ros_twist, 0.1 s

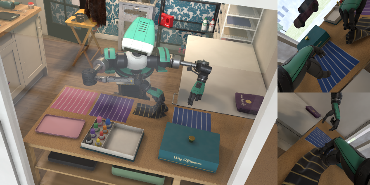R 527 97 894, 8 23 -97, 32 92 25, 0, tips 16 43 122, 24 55 125, 6 54 124, -10 43 56, -22 42 51. L 564 310 929, -1 -1 -100, -80 60 1, 60, tips 15 -10 124, 24 -84 125, 6 -84 125, -10 -40 66, -22 -39 59. Base. Camera 1880 -330 1993, -79 17 -59, 16 99 7

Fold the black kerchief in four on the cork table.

right_twist: {linear: {x: -0.036, y: -0.102, z: 0.011}, angular: {x: 0.42, y: -0.15, z: -0.07}}
right_gripper: {position: 0.000}
right_thumb: {thumb_x: 0.000, thumb_y: 0.000, thumb_z: 0.000}
right_index: {index_x: 0.000, index_y: 0.000, index_z: 0.000}
right_middle: {middle_x: 0.000, middle_y: 0.000, middle_z: 0.000}
right_ring: {ring_x: 0.000, ring_y: 0.000, ring_z: 0.000}
right_little: {little_x: 0.000, little_y: 0.000, little_z: 0.000}
left_twist: {linear: {x: 0.000, y: 0.000, z: 0.000}, angular: {x: 0.00, y: 0.00, z: 0.00}}
left_gripper: {position: 0.060}
left_thumb: {thumb_x: 0.000, thumb_y: 0.000, thumb_z: 0.000}
left_index: {index_x: 0.000, index_y: 0.000, index_z: 0.000}
left_middle: {middle_x: 0.000, middle_y: 0.000, middle_z: 0.000}
left_ring: {ring_x: 0.000, ring_y: 0.000, ring_z: 0.000}
left_little: {little_x: 0.000, little_y: 0.000, little_z: 0.000}
cmd_vel: {linear: {x: 0.000, y: 0.000}, angular: {z: 0.00}}
